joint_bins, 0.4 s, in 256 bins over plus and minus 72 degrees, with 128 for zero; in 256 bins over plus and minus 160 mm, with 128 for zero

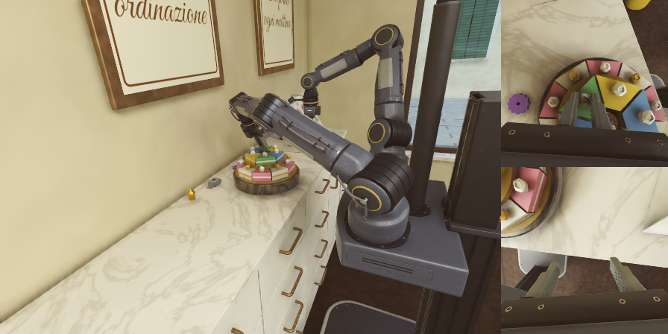R joints 41 10 29 103 -26 66 -16, 392 -363 172, 0 0 -100, 23 -97 0, 76. L joints -22 72 30 38 -18 78 -71, 553 -189 153, -16 -44 -88, -94 35 0, 18. Torso joints 571. Base. Camera 43 817 516, 46 -80 -38, -88 -47 -8

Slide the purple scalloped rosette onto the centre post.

128 128 128 128 128 128 128 177 128 128 128 128 128 128 128 78 128 128 128 128
